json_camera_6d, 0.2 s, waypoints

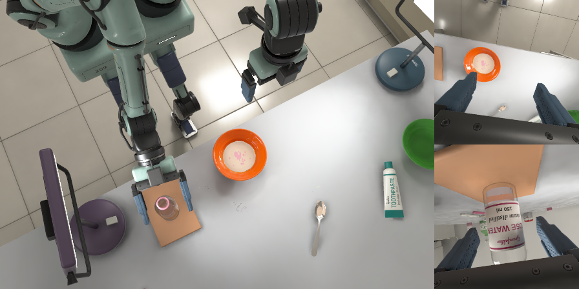R -115 157 847, 26 95 17, 95 -28 11, 94. L 108 -126 748, -1 31 95, 88 -45 15, 94. Camera 1689, 1 -31 -95
{"right": {"position": [-0.115, 0.157, 0.847], "rotation": [-0.150, -0.139, 0.979, 0.954, -0.281, 0.106], "gripper": 0.094}, "left": {"position": [0.108, -0.126, 0.748], "rotation": [-0.476, -0.838, 0.268, 0.879, -0.451, 0.152], "gripper": 0.094}}

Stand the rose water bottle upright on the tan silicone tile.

{"right": {"position": [-0.121, 0.136, 0.846], "rotation": [-0.150, -0.139, 0.979, 0.954, -0.281, 0.106], "gripper": 0.094}, "left": {"position": [0.108, -0.126, 0.748], "rotation": [-0.476, -0.837, 0.268, 0.879, -0.451, 0.152], "gripper": 0.094}}
